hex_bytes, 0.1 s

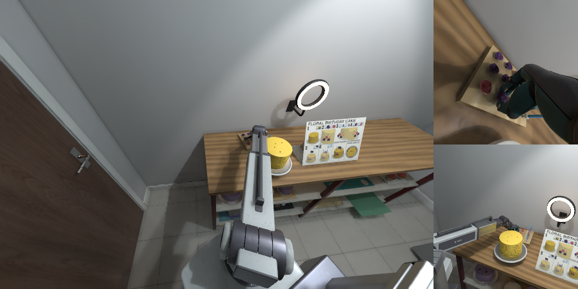R 284 765 792, 25 97 1, -7 0 100, 20, tips 15 28 122, 24 63 123, 6 63 123, -8 29 70, -16 30 61. Base. Camera 1655, 0 71 71, 100 0 0

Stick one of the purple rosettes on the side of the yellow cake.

7E27FB79380181E80EF128008008008008008008008008008007FC7F17FB7FF7F4800800800
